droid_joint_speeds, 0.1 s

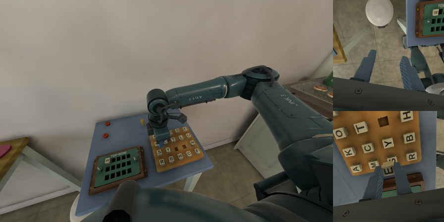R joints 92 31 -98 115 -91 83 -6, 374 -78 97, -1 0 -100, -100 0 1, 21. L joints 115 76 -86 119 -71 111 -152, 342 335 284, 0 1 -100, -32 -95 -1, 44. Torso joints 384. Base. Camera 110 -24 501, 72 -22 -65, -29 -96 0

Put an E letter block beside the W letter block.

[-0.07, -0.75, 0.08, -0.54, 0.03, 0.04, 0.22, 0.86, 0.00, 0.01, 0.00, 0.01, 0.00, 0.00, 0.00, 0.60, 0.002, 0.000, 0.000, 0.00]
